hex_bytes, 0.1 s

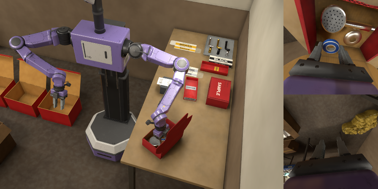R -516 1320 1082, -12 91 -39, 95 0 -31, 40. L 162 1364 851, 19 97 -17, 68 0 73, 53. Base. Camera 1440, 2 74 67, 100 -2 0

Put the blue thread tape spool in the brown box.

80080080080080080092781A7FD898800800800864800800800
